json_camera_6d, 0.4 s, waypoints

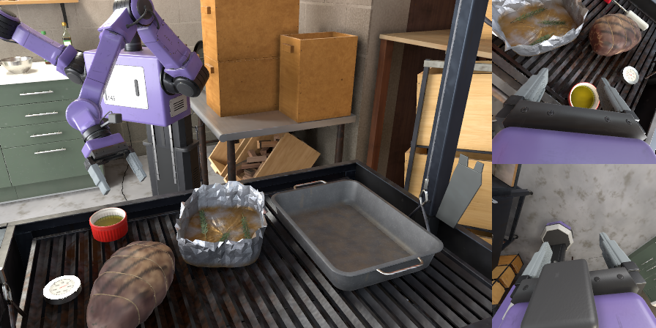R -929 -258 1183, 2 91 41, -91 -16 39, 94. L -303 44 995, 53 83 -16, -65 28 -71, 94. Camera 578, -2 -91 -41
{"right": {"position": [-0.929, -0.258, 1.183], "rotation": [-0.419, 0.382, -0.823, -0.908, -0.159, 0.388], "gripper": 0.094}, "left": {"position": [-0.303, 0.044, 0.995], "rotation": [0.549, -0.480, -0.684, -0.646, 0.276, -0.712], "gripper": 0.094}}

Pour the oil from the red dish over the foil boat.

{"right": {"position": [-0.929, -0.259, 1.183], "rotation": [-0.419, 0.382, -0.824, -0.908, -0.159, 0.388], "gripper": 0.094}, "left": {"position": [-0.376, 0.073, 1.021], "rotation": [0.349, -0.365, -0.863, -0.869, 0.219, -0.444], "gripper": 0.094}}
